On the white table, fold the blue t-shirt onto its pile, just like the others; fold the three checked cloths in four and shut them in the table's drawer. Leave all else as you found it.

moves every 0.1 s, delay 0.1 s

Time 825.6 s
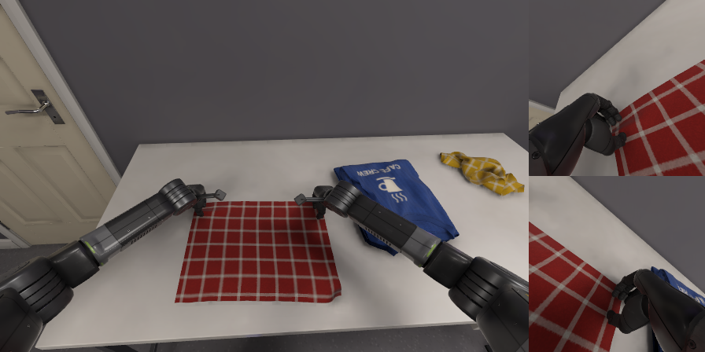C545 R545663371500600502500498600027t515527624i521568625m504570625r487566622l472568609e595606285 L448663373500600502509502400019t515468623i521433624m504434625r487436622l472434610e405603284 E497545

R500501497t501513496i500492498m500495499r500498500l500498500 L499501497i500505499l500502500
R500501497t501511497i500493499m500495499r500497500l500497500 L500501497499500500500t500495498i500504499m500503499r500503500l500503500
R500500497r500497500 L500500497i500504500m500503500r500503500l500503500
Rm500498500r500497500l500497500 L500500497t500497499i500503500
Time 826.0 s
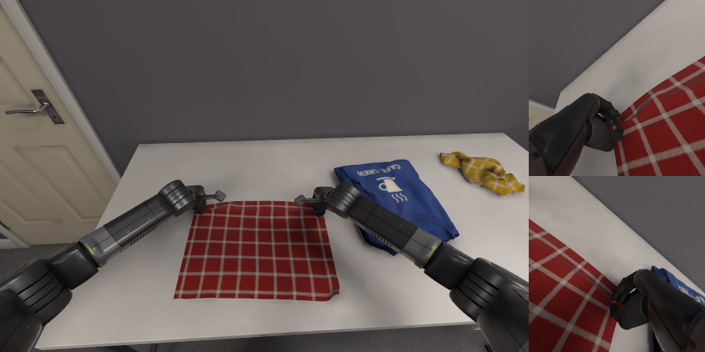C545 R545663370500600502500498600006t516541621i521560624m504564624r487563622l472565610e596606284 L448664372500600502509502400003t516457620i521440623m504438624r487439622l472437610e405603283 E497545

R501499498t500503499i500497499m500497500r500497500l500497500 L499500497i500503500m500502500r500502500l501502500
R500499498499500500500 L499500497t500496499i500503499m500503499r500502500
R500499497t500503500i500497500m500498500r500498500l500498500 L500500497499500500500l500502500
Rm500499500 L500500497i500503499m500502500
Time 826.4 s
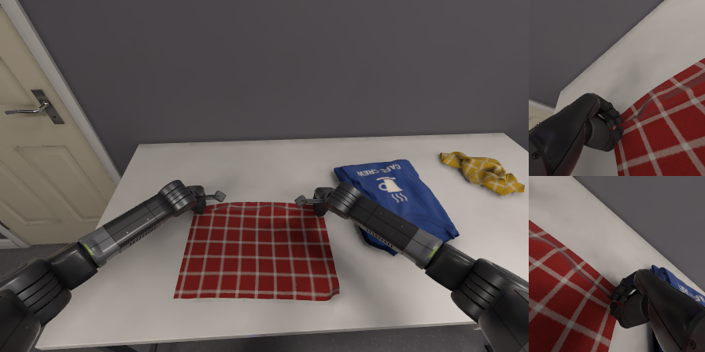C545 R545663370500600501500499600002t516543620i521558623m504561624r487560622l472562610e596606284 L448663372500600501509501400001t516457621i521441624m504440624r487441622l473439610e405603283 E497545

R500499498t500503499i500497499m500498500r500498500l500498500 L500500497i500504499m500502500r500501500
R500500498t500504499i499496499m500498500r500498500l500498500 Lt500496499
R500500498m500498500r500498500 L500500497r500501500l500501500
R500499498t500504499i500495499 Lt500495499m500503500r500501500
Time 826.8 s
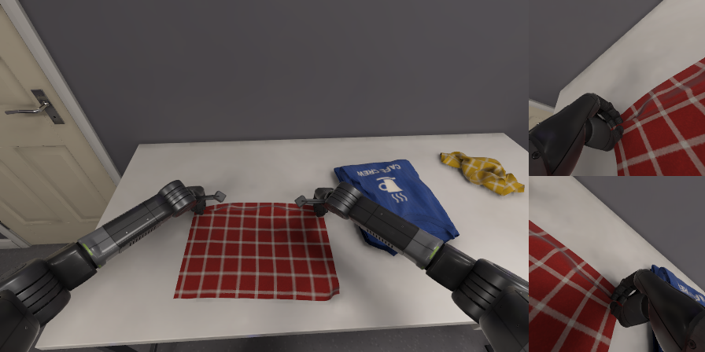C545 R545663369500600501500499600000t516543621i521558624m504559624r487557622l472559610e596606284 L448663371500600501509501400001t516456621i521441624m504440624r487442622l472440610e404603283 E497545

Rt500505499m500498500r500499500l501499500 L500500497
R500500497499500500500r500499500 L500500497499500500500i500505499m500503499r500501500l500501500
R500500498i499494498r500498500l500498500 Lt500495498i500506499m500503499r500501500
Rt500506498m500497499 L500501499m500503499r500501500l500501500
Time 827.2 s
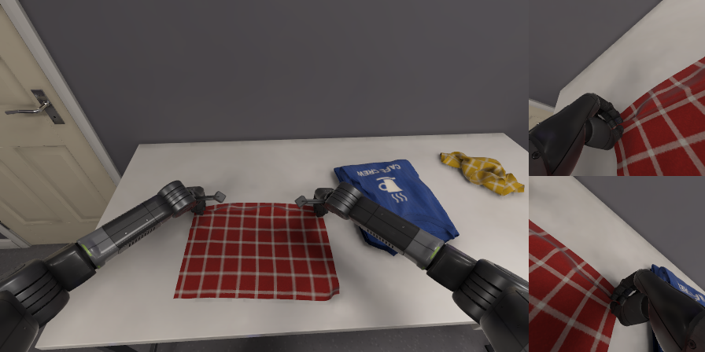C545 R545663369500600500500500600000t516544621i521558624m504559624r487556622l473558610e597606284 L448663371500600500509500400000t516456621i521441624m504441625r487443622l472442610e404603282 E497545

Rl500498500 Lt500494498r500501500l500501500
Rt501506498i500493498r500499500 L500501499i499506498m500503499r500501500
hold
Lm501504499r500501500l501501500
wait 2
Lt501493498
hold
Li500507498
Lr500501500
R500499499 L500500498l500501500
R500495498 L500496498t500493497m500504498
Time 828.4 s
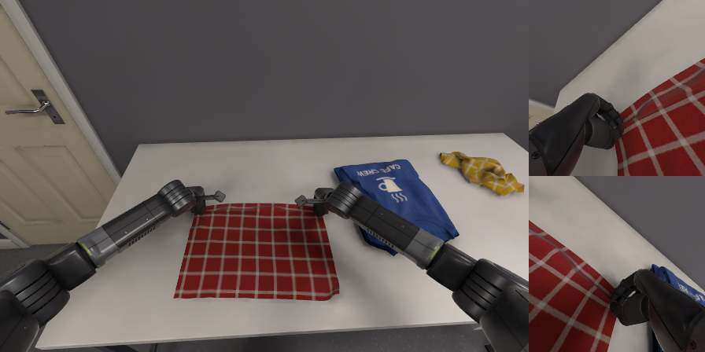C545 R545663369500600500500500600000t516544622i521557625m504557624r487554622l473556609e597606284 L448663371500600500509500400000t516456622i521441625m504442625r487446622l473444610e404603283 E497545

R501490497 L500491497
R501486497m500498500r500499500 L500487497
R500485497 L500485496
R500485497i499492498l500499500 L500485496
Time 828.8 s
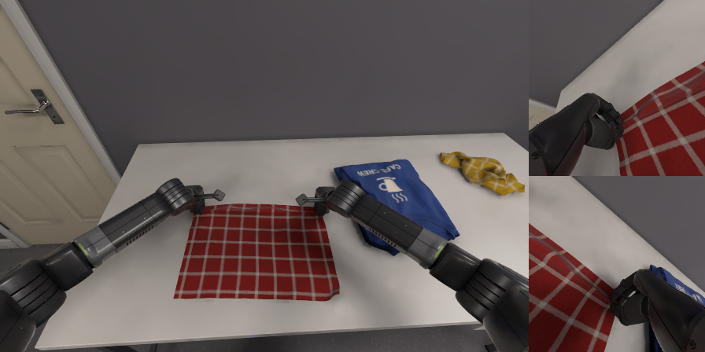C545 R545660368500600500500500600000t516544622i521558625m504557624r487554622l473556609e598605283 L448661370500600500509500400000t516456622i521441625m504442625r487446622l473444610e403602282 E497545

R500486497t501507498 L500486497
R500491497t501508497m500498499 L500491498
Ri500492497r500499500l500499500
R500499499
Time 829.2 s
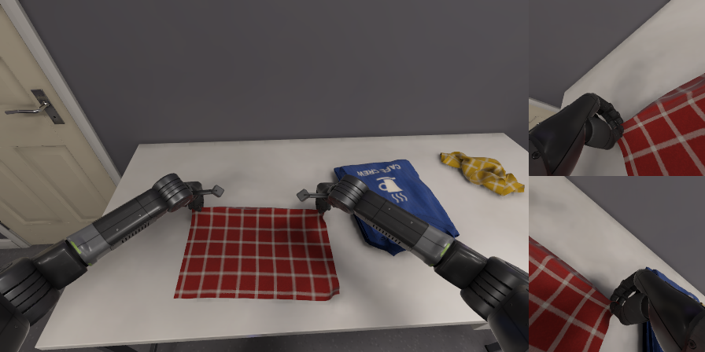C545 R545655367500600500500500600000t516543622i520557625m504556624r487553622l472555609e599604284 L448656369500600500509500400000t516456622i521441625m504442625r487446622l473444610e401601282 E497545

Rt501509497
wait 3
Ri499491497r500499500l500499500 L500498499
hold
Rm500498500 L500498499
hold
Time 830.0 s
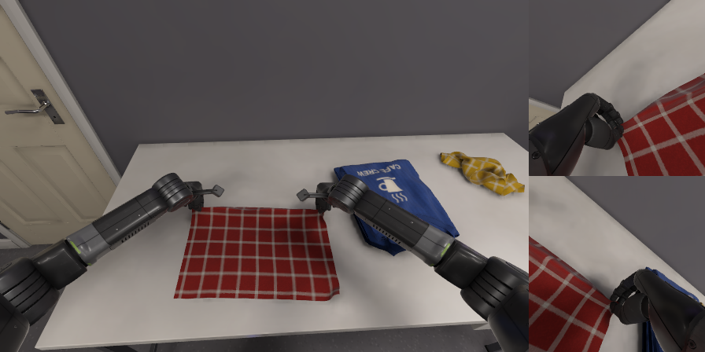C545 R545655367500600500500500600000t516544622i521557625m504555624r487551622l472553610e599604284 L448656369500600500509500400000t516456622i521441625m504442625r487446622l473444610e401601282 E497545

hold
Rt501509496
R500491499501500500500 L500491498501500500500
R499477499503499500500 L500477496503500500500
R499466499505498500500 L500466494505500500500
R499463498505498500500i500491497 L499463493505500500500e487489498
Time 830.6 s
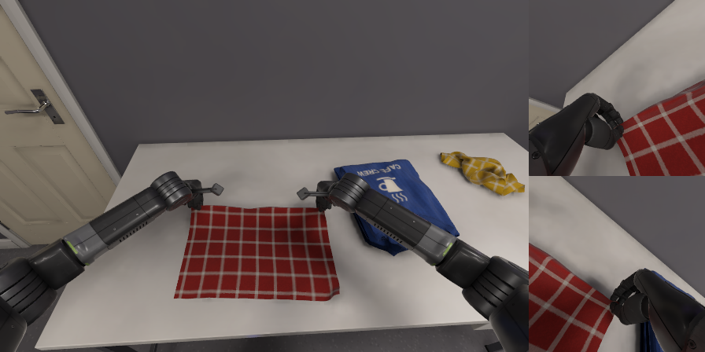C545 R545652367500600502500498600000t516543622i521557625m504554624r487551622l472553609e600603283 L448652368500600502509502400000t516456622i521441625m504442625r487446622l473444610e400600281 E497545

R499462498505499500500 L500463493505500500500e488488500
R500463499505499500500e509487504 L500463495505500501500
R499463500505498500500 L500463496505500501500
R500462502505498500500 L500462497505500500500
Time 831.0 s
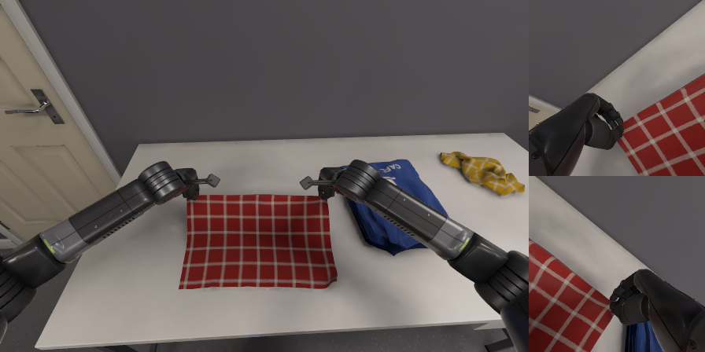C545 R545637367500600509497491600000t516543622i521557625m504554624r487551622l472553609e604599285 L448637366499600509509509401000t516456622i521441625m504442625r487446622l473445610e395595281 E497545

R499463503506498500500 L500463498505500500500
R500462504506498500500 L500463498506500501500
R500463504506498500500 L500463499506500501500
R500463504506498501500 L500463499506500500500
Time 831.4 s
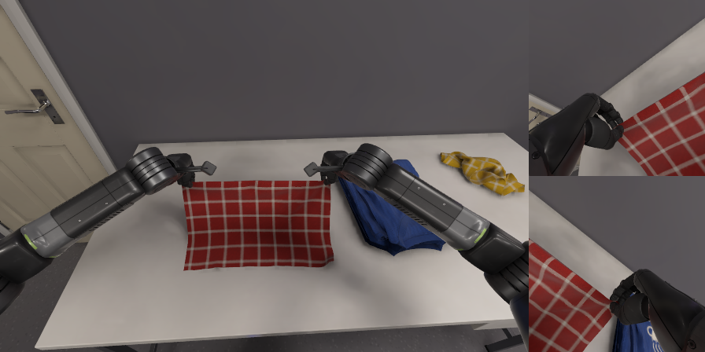C545 R545622369499599517495483598000t516543622i521557625m504554624r487551622l472553609e606595286 L448622366498599517509517402000t516456622i521441625m504442625r487446622l473445610e392592281 E497545

R500464504506498501500 L500463500506500500500
R499463506506498501500 L500463502506500501500e497486506
R499464508505499500500 L499465505505500501500
R499465510505499500500 L499465509505500501500
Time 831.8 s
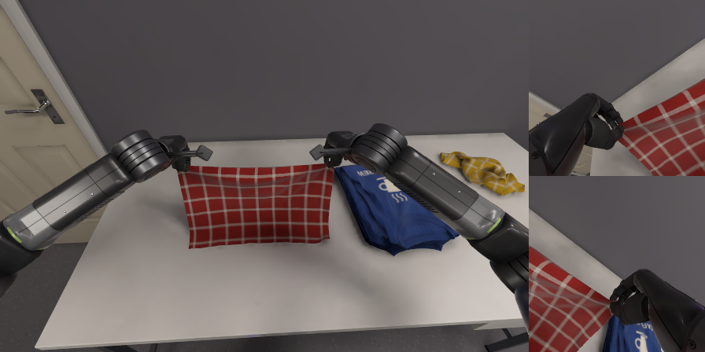C545 R545608372498597525492475596000t516543622i521557625m504554624r487551622l472553609e607591288 L448607367498597525509525404000t516456622i521441625m504442625r487446622l473445610e391587283 E497545

R499466512505500500500e497487511 L500466511505501500500
R499466513506500501500 L499466512505500500500
R499465513506500501500 L499465513505500500500
R499466512505500501500 L500465513506500501500
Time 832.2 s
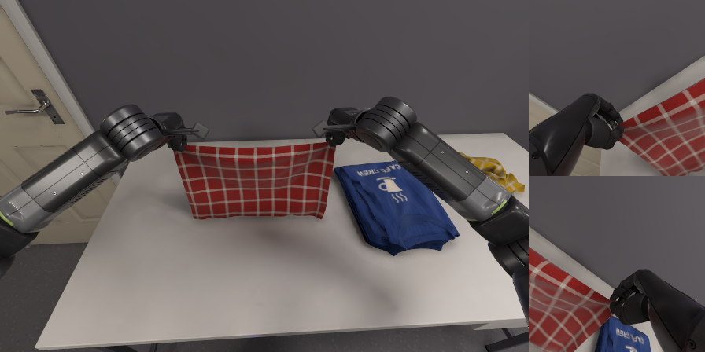C545 R544594377497595532492468594000t516543622i521557625m504554624r487551622l472553609e606586293 L448594372497595532508532406000t516456622i521441625m504442625r487446622l473445610e392582286 E497545

R500473509504500500500 L500473509505500501500
R500485504 L499486504
hold
hold
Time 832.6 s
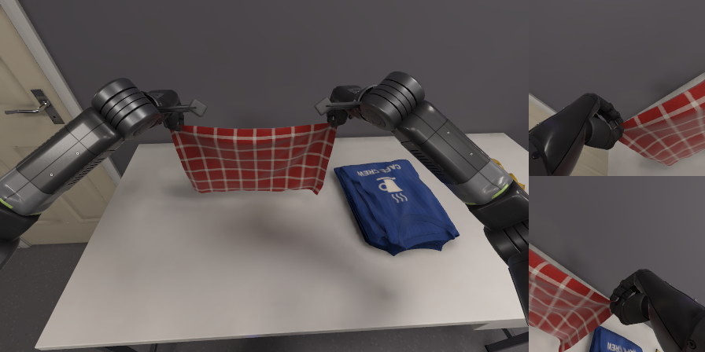C545 R544584381497593537492463592000t516543622i521557625m504554624r487551622l472553609e604582296 L448584376496593537508537408000t516456622i521441625m504442625r487446622l473445610e394579289 E497545

hold
hold
hold
hold
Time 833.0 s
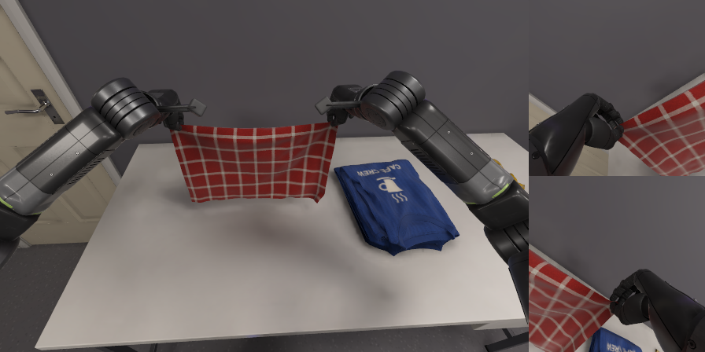C545 R544583381497593537492463592000t516543622i521557625m504554624r487551622l472553609e604582296 L448584376496593537508538408000t516456622i521441625m504442625r487446622l473445610e394579290 E497545

hold
hold
hold
hold
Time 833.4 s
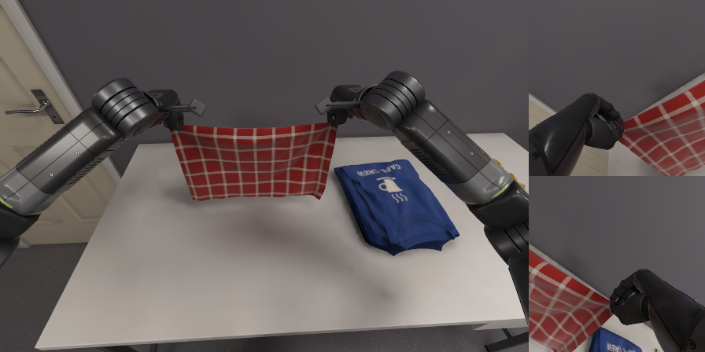C545 R544584381497593537492463592000t516543622i521557625m504554624r487551622l472553609e604582296 L448584376496593537508538408000t516456622i521441625m504442625r487446622l473445610e394579289 E497545

hold
hold
hold
hold
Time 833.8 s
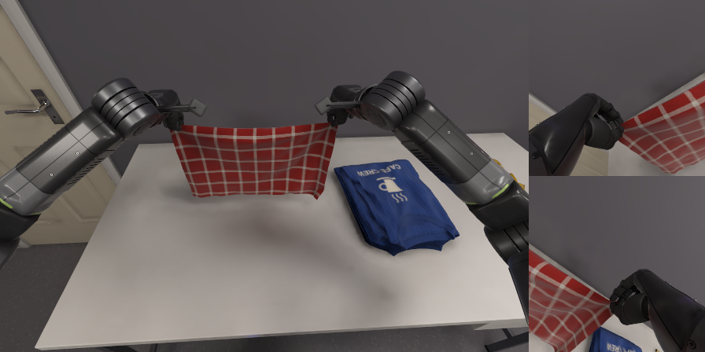C545 R544584381497593537492463592000t516543622i521557625m504554624r487551622l472553609e604582296 L448584376496593537508538408000t516456622i521441625m504442625r487446622l473444610e394579289 E497545

hold
hold
hold
hold
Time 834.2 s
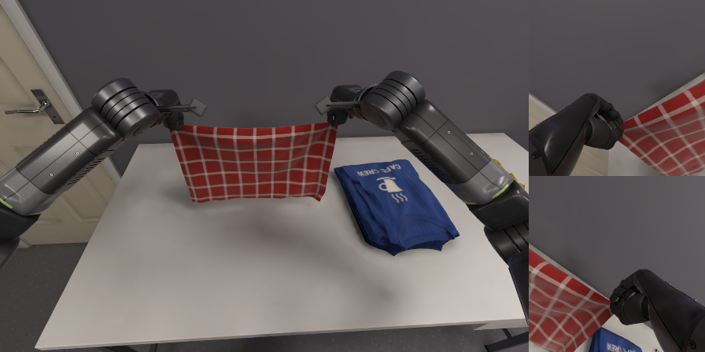C545 R544584381497593537492463592000t516543622i521557625m504554624r487551622l472553609e604582296 L447584376496593537508538408000t516456622i521441625m504442625r487446622l473444610e394579289 E497545

hold
hold
hold
hold
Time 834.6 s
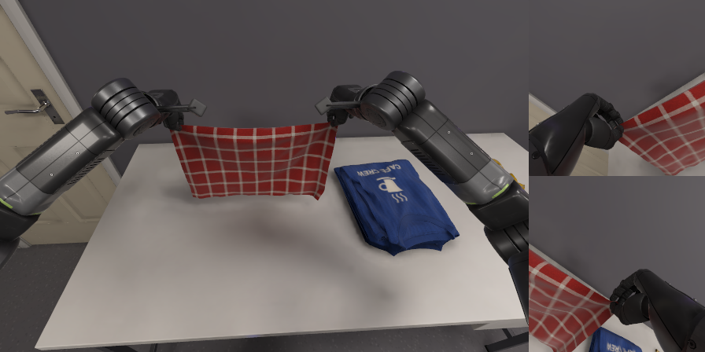C545 R544584381497593537492463592000t516543622i521557625m504554624r487551622l472553609e604582296 L448584376496593537508538408000t516456622i521441625m504442625r487446622l473445610e394579289 E497545

hold
hold
hold
hold
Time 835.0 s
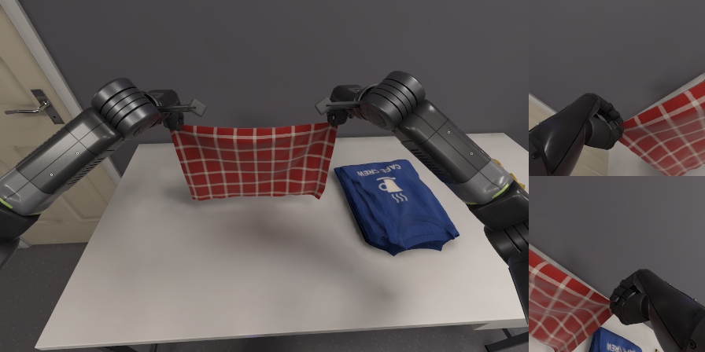C545 R544584381497593537492463592000t516543622i521557625m504554624r487551622l472553609e604582296 L448584376496593537508538408000t516456622i521441625m504442625r487446622l473444610e394579290 E497545

hold
hold
hold
hold
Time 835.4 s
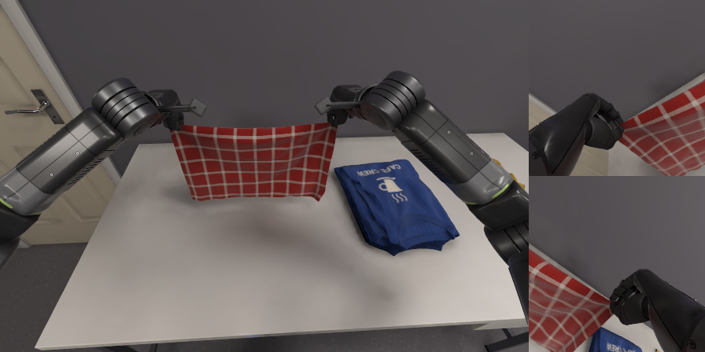C545 R544584381497593537492463592000t516543622i521557625m504554624r487551622l472553609e604582296 L448584376496593537508538408000t516456622i521441625m504442625r487446622l473444610e394579290 E497545

hold
hold
hold
hold
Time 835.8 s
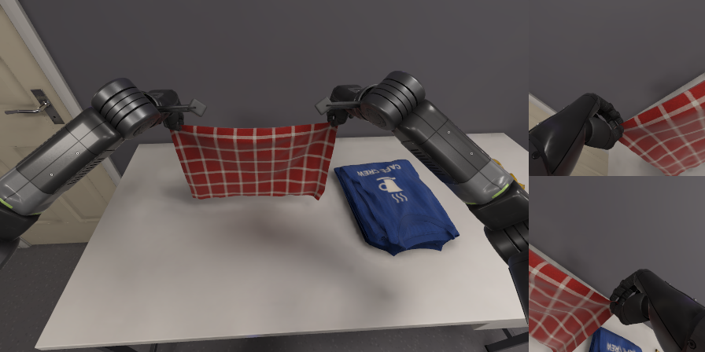C545 R544584381497593537492463592000t516543622i521557625m504554624r487551622l472553609e604582296 L448584376496593537508538408000t516456622i521441625m504442625r487446622l473445610e394579290 E497545

hold
hold
hold
hold
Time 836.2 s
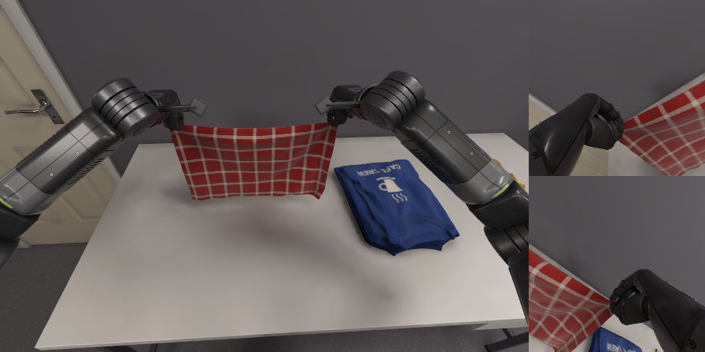C545 R544584381497593537492463592000t516543622i521557625m504554624r487551622l472553609e604582296 L448584376496593537508538408000t516456622i521441625m504442625r487446622l473445610e394579290 E497545

hold
hold
hold
hold
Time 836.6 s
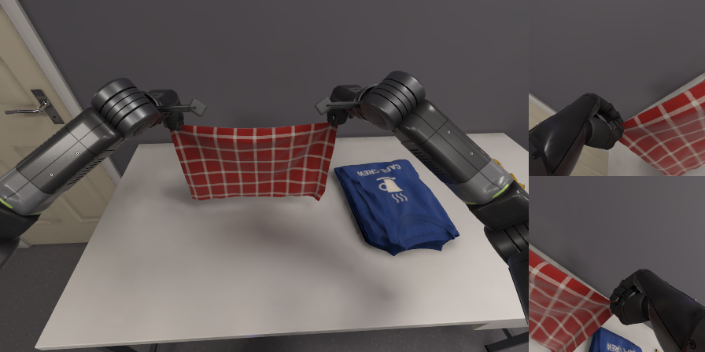C545 R544584381497593537492463592000t516543622i521557625m504554624r487551622l472553609e604582296 L448584376496593537508538408000t516456622i521441625m504442625r487446622l473445610e394579290 E497545

hold
R500508495 L500507495
R500517490 L501516491
R501521486 L501521487
R501518484 L501518484
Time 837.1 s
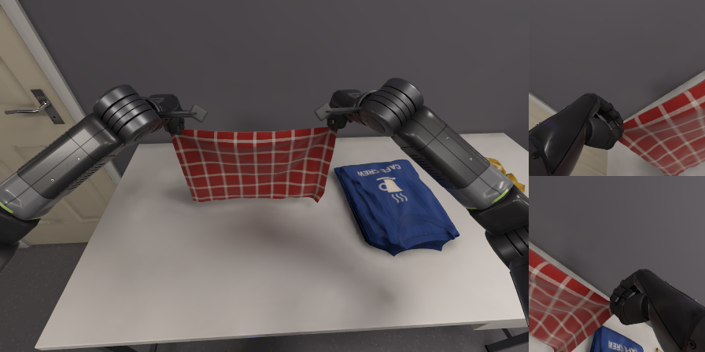C545 R544587379497593537492463592000t516543622i521557625m504554624r487551622l472553609e605584294 L448587375496593537508537408000t516456622i521441625m504442625r487446622l473445610e393581288 E497545

R501516482500501500500 L500516481500501500500e490505488
R501514480 L501514479
R501513478500501500500 L500513479
R501513478e510504487 L501514478500501500500
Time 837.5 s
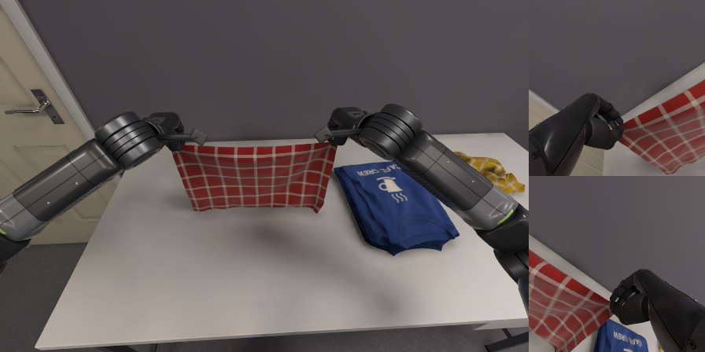C545 R544594373497593537492463592000t516543622i521557625m504554624r487551622l472553609e608588289 L448594368497593537507538408000t516456622i521441625m504442625r487446622l473445610e389583283 E497545

R501514478e510503487 L501514478
R501514479499501500500 L501514479499501500500
R501514479 L501514479
R501514479499501500500 L501514479
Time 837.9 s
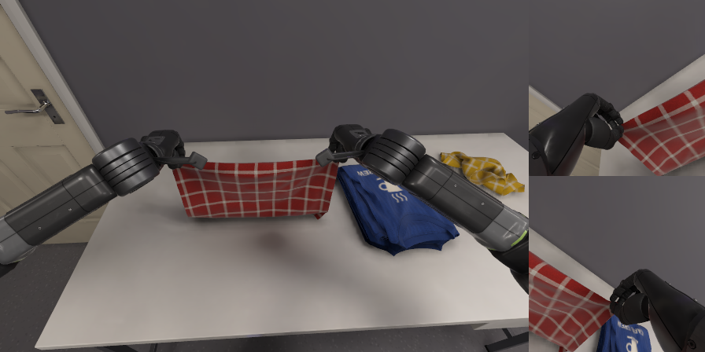C545 R545600365497593537493463593000t516543622i521557625m504554624r487551622l472553609e612590284 L448600360497593537506537408000t516456622i521441625m504442625r487446622l473445610e386586278 E497545

R501515479 L501514480499501500500
R501515479499500500500 L501515479498501500500
R501515479498500500500 L501515479
R501514480 L501515479499500500500
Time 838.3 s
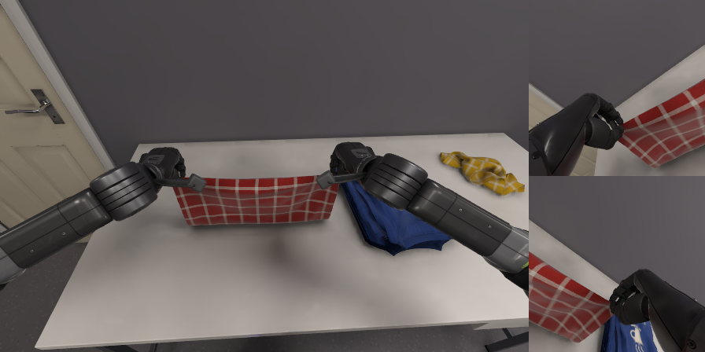C545 R545606356498593536494464593000t516543622i521557625m504554624r487551622l472553609e615592278 L449606352498593536505536407000t516456622i521441625m504442625r487446622l473445610e384589273 E497545

R501515480498501500500 L501515479499501500500
R501515480 L501514480498501500500
R500515479498501500500 L501515480
R501515480498500499500 L501516480498500500500
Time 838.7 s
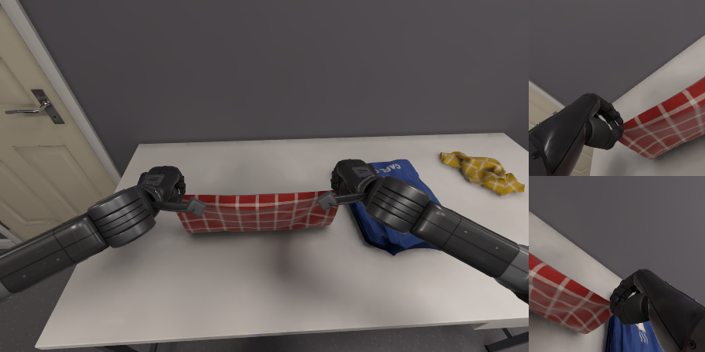C545 R546613348498594534495466594000t516543622i521557625m504554624r487551622l472553609e617594273 L449613343498594534505534406000t516456622i521441625m504442625r487446622l473445610e382591268 E497545

R501515481 L501516480498500499500e495502488
R501516481498500500500 L500515481498500500500e495500490
R501516480498500500500 L501515481498500500500
R501516480498500500500e506499489 L501516481498500500500
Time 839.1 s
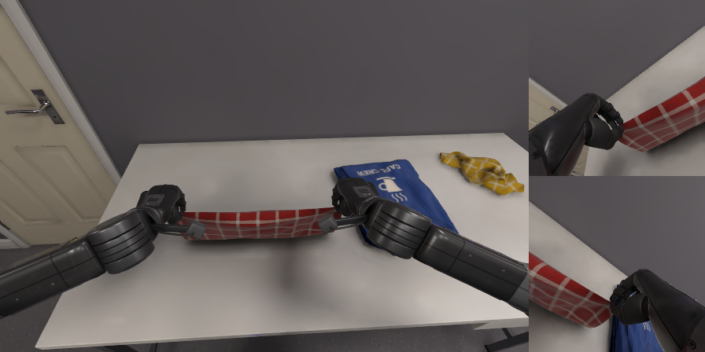C545 R546619341498595532495468595000t516543622i521557625m504554624r487551622l472553609e619595268 L450619336498595532505532405000t516456622i521441625m504442625r487446622l473445610e380592263 E497545

R501515480498500500500 L501516480498500500500
R501515481498500500500 L501515481498500500500
R501515481498500500500 L501515481498500500500
R501515483498500500500 L501515482498500500500
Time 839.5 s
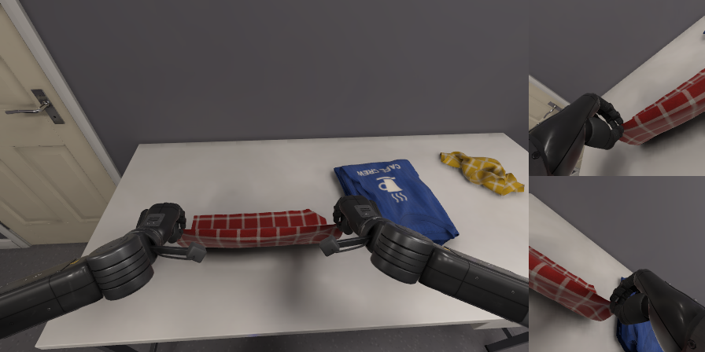C545 R547626333498596529495471595000t516543622i521557625m504554624r487551622l472553609e621595263 L450626328498596529505529405000t516456622i521441625m504442625r487446622l473445610e379594259 E497545

R500509489 L500510488
R500503495 L500503496
hold
hold
